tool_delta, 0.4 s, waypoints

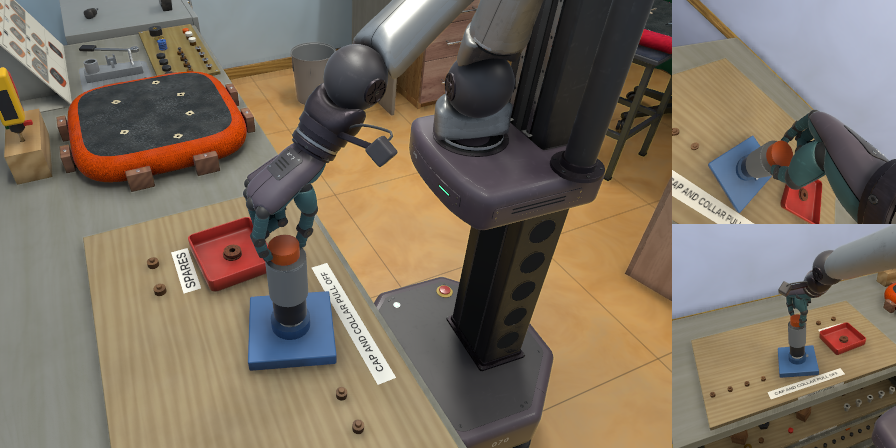R -72 499 538, -2 100 -1, -86 -3 -51, 21, tips 14 21 124, 15 69 125, 7 45 63, -10 43 56, -22 42 51. Camera 1478, 0 65 76, 100 0 0

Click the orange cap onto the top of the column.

R501498516500500500486t506541484i506461482m500500500r500500500l500500500
